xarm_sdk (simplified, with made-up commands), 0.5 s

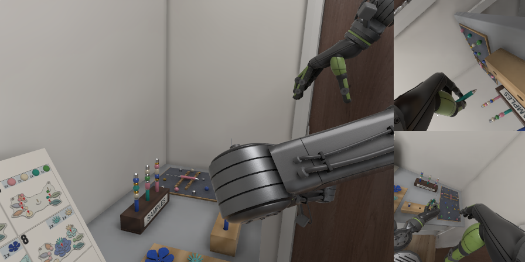R 292 43 369, 0 0 -100, 100 0 0, 96, tips 15 -12 123, 21 106 124, 4 106 125, -13 107 122, -28 104 102. L 457 161 155, 87 49 -7, -49 87 0, 0, tips 15 -37 125, 16 -58 126, 7 -45 62, -10 -43 56, -22 -42 51. Base. Camera 99 704 404, 66 -72 -21, -73 -68 3
right.set_servo_cartesian([292.3, 42.7, 368.7, -180.0, 0.1, 90.0])
right.set_gripper_position(850)
right.move_thumb(14.9, -12.0, 123.1)
right.move_index(21.1, 105.6, 124.2)
right.move_middle(3.9, 106.3, 125.3)
right.move_ring(-12.5, 106.7, 121.6)
right.move_little(-28.2, 104.4, 102.2)
left.set_servo_cartesian([456.9, 161.1, 155.3, -179.6, 85.8, -150.1])
left.set_gripper_position(0)
left.move_thumb(15.5, -36.5, 124.5)
left.move_index(15.8, -57.8, 125.8)
left.move_middle(6.8, -45.0, 62.3)
left.move_ring(-10.2, -42.6, 55.7)
left.move_little(-21.8, -41.7, 51.1)
base.move(0.0, 0.0, 0.0)

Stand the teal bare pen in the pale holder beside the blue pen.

right.set_servo_cartesian([292.8, 42.6, 368.4, -179.9, 0.0, 90.0])
left.set_servo_cartesian([457.4, 161.1, 155.3, -180.0, 85.8, -150.5])
left.move_thumb(16.8, -44.9, 122.1)
left.move_index(17.0, -48.9, 122.4)
left.move_ring(-10.5, -42.1, 56.2)
left.move_little(-21.4, -41.6, 51.1)
base.move(-7.5, -7.0, 6.4)
